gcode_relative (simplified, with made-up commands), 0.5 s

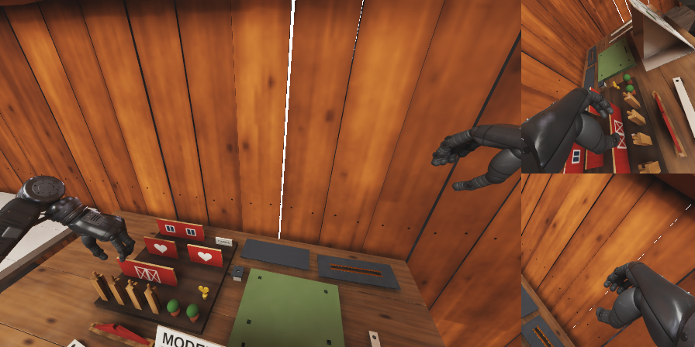R 409 -370 1291, 49 9 -86, 85 15 50, 40, tips 15 20 124, 21 74 125, 4 74 125, -12 75 122, -27 77 109. L 477 384 1012, 0 0 -100, -3 100 0, 36, tips 15 -21 124, 24 -72 125, 6 -72 125, -10 -40 66, -21 -39 59. Base. Head -2 27. Camera 88 -3 1462, 88 -3 -47, -3 -100 0

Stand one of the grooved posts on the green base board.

T1 G91 G1 X0.2 Y0.4 Z0.0 A0.0 B0.0 C0.0 S39.7
T2 G91 G1 X-11.2 Y20.9 Z-41.9 A0.0 B0.0 C-11.9 S36.3
